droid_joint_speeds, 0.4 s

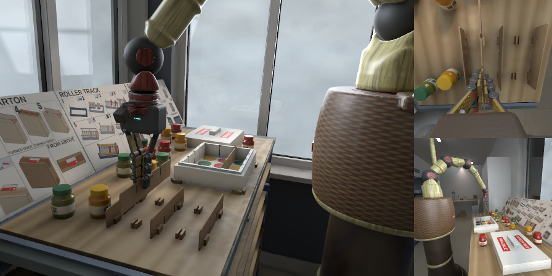R joints -43 44 31 69 0 35 123, 516 457 115, 0 1 -100, -98 -18 0, 2. Torso joints 416. Base. Camera 102 972 395, 43 -87 -26, -89 -46 6

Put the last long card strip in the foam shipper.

[0.19, -0.36, 0.11, 0.34, 0.00, -0.09, -0.19, 1.00, 0.000, 0.000, 0.000, 0.000]
